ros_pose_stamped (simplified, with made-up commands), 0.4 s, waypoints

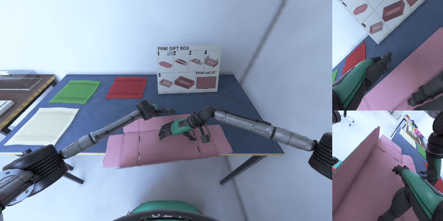R 419 -55 17, 0 1 -100, 6 100 1, 96, tips 15 -36 107, 21 130 107, 4 130 109, -13 130 105, -31 125 84. L 537 62 24, 0 0 -100, -100 3 0, 0, tips 64 -96 79, 23 -80 104, 5 -84 111, -13 -78 105, -31 -68 91. Base. Head 0 44. Camera 111 0 575, 67 0 -74, 0 -100 0
right_pose: {position: {x: 0.4191, y: -0.0550, z: 0.0173}, orientation: {x: -0.031, y: -1.000, z: -0.004, w: 0.001}}
right_gripper: {position: 0.0960}
right_thumb: {thumb_x: 0.0152, thumb_y: -0.0357, thumb_z: 0.1075}
right_index: {index_x: 0.0211, index_y: 0.1297, index_z: 0.1072}
right_middle: {middle_x: 0.0038, middle_y: 0.1299, middle_z: 0.1087}
right_ring: {ring_x: -0.0127, ring_y: 0.1304, ring_z: 0.1048}
right_little: {little_x: -0.0312, little_y: 0.1248, little_z: 0.0837}
left_pose: {position: {x: 0.5370, y: 0.0616, z: 0.0239}, orientation: {x: -0.698, y: 0.716, z: 0.003, w: 0.000}}
left_gripper: {position: 0.0000}
left_thumb: {thumb_x: 0.0639, thumb_y: -0.0959, thumb_z: 0.0795}
left_index: {index_x: 0.0232, index_y: -0.0803, index_z: 0.1045}
left_middle: {middle_x: 0.0050, middle_y: -0.0842, middle_z: 0.1109}
left_ring: {ring_x: -0.0134, ring_y: -0.0782, ring_z: 0.1053}
left_little: {little_x: -0.0311, little_y: -0.0680, little_z: 0.0906}
base: {forward: 0.0000, left: 0.0000, turn_left: 0.000}
head: {pan: 0.000, tilt: 0.769}

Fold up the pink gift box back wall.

right_pose: {position: {x: 0.4071, y: -0.0543, z: 0.0199}, orientation: {x: 0.001, y: -1.000, z: 0.002, w: 0.000}}
right_thumb: {thumb_x: 0.0154, thumb_y: -0.0361, thumb_z: 0.1059}
right_index: {index_x: 0.0206, index_y: 0.1297, index_z: 0.1073}
right_middle: {middle_x: 0.0036, middle_y: 0.1297, middle_z: 0.1089}
right_ring: {ring_x: -0.0126, ring_y: 0.1305, ring_z: 0.1047}
right_little: {little_x: -0.0312, little_y: 0.1251, little_z: 0.0837}
left_pose: {position: {x: 0.5370, y: 0.0616, z: 0.0236}, orientation: {x: -0.698, y: 0.716, z: 0.003, w: 0.000}}
left_thumb: {thumb_x: 0.0647, thumb_y: -0.0951, thumb_z: 0.0800}
left_index: {index_x: 0.0232, index_y: -0.0803, index_z: 0.1044}
left_middle: {middle_x: 0.0050, middle_y: -0.0844, middle_z: 0.1113}
left_ring: {ring_x: -0.0136, ring_y: -0.0788, ring_z: 0.1061}
left_little: {little_x: -0.0311, little_y: -0.0681, little_z: 0.0906}
base: {forward: 0.0000, left: 0.0001, turn_left: 0.000}
head: {pan: 0.003, tilt: 0.767}
